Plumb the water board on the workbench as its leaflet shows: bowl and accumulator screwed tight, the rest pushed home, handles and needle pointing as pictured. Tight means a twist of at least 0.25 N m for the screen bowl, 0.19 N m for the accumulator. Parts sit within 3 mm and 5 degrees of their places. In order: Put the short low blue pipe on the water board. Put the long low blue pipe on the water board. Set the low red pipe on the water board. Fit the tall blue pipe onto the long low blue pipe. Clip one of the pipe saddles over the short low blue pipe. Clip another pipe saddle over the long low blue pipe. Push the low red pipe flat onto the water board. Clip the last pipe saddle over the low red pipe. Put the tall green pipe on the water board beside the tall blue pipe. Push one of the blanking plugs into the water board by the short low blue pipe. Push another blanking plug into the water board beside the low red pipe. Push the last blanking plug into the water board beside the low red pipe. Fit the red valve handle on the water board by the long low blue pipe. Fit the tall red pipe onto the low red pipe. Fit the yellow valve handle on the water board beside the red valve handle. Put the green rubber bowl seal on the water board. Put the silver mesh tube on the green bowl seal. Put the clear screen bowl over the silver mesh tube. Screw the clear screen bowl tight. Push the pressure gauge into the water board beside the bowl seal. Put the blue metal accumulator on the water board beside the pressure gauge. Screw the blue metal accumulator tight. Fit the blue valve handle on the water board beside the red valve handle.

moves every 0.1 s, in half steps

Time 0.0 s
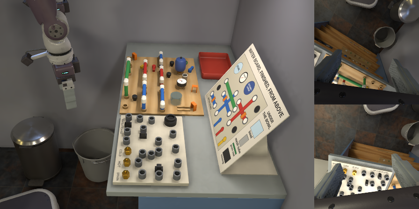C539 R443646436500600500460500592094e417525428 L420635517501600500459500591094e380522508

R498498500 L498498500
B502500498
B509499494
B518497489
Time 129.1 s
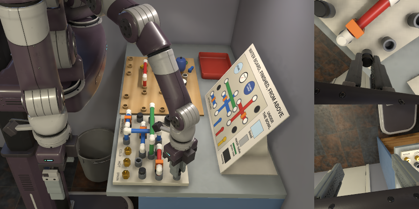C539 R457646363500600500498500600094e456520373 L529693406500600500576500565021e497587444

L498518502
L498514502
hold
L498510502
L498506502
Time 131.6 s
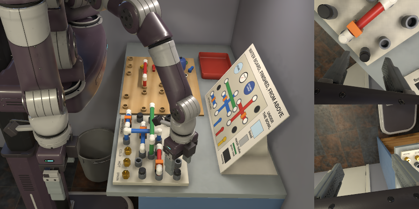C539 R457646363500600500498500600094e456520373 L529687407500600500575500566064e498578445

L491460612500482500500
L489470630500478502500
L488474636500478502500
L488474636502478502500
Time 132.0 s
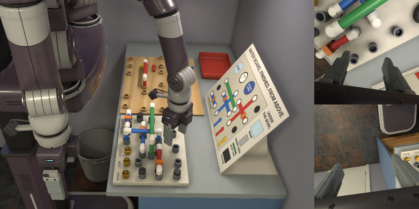C539 R457646363500600500498500600094e456520373 L527679435500600499564501577064e502561457

L489478634502476502500
L486480636502476500500
L486480636502476500500
L488480636502478502500
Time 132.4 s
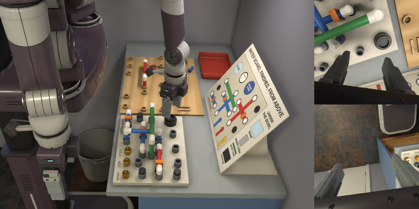C539 R457646363500600500498500600094e456520373 L525675463500600499550501587064e506551473

L488488636502478502500
L489500634502476500500
L489518632502476500500
L489534630502478500500
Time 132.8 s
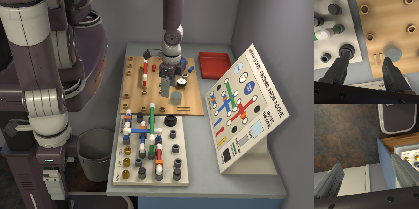C539 R457646363500600500498500600094e456520373 L523674487500600499537501593064e511549494

L489542632500478500500
Re500500498 L489542630500478500500e501540614
Re500500496 L493538630500478500500e483542614
Re500500496 L495536628500478500500e473542608
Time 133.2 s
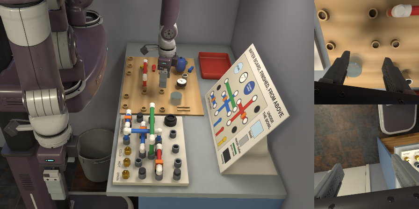C539 R458646363500600500498500600094e456520372 L520684519500600500519500598064e513558518

L495536624500478500500e471542604
Re500500502 L497534618500480500500e467540592
L499528598500484500500e471534574
Re500500498 L499520576500488498500e473526550
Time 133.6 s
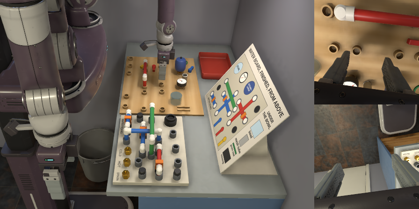C539 R457646363500600500498500600094e456520373 L519692542499600499505501600064e508566537

L497512548502492498500
L498506524502496500500
L498502508
hold
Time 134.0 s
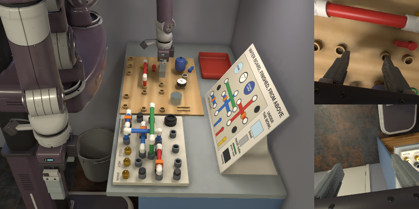C539 R457646363500600500498500600094e456520372 L519694549500600500502500600064e506569541

hold
hold
hold
hold
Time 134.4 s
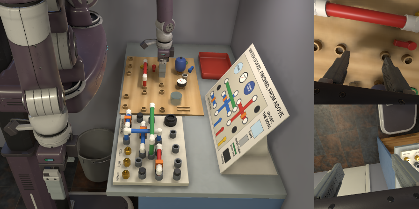C539 R457646363500600500498500600094e456520372 L519694549500600500502500600064e506569541

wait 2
L498500500 B499501500
B496510499
B490524498
L496500506 B484536496
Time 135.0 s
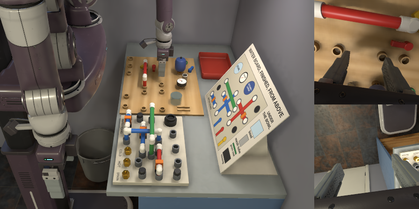C539 R457647364500600501498499600094e453520377 L518693550499600501502499600064e504569546

B482540496
B484536497
B490524498
hold
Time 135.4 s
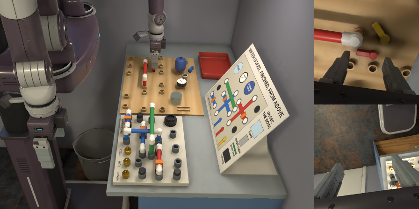C539 R446645384500600499499501600094e446520391 L510694569500600499503501600064e498569559

hold
hold
hold
hold
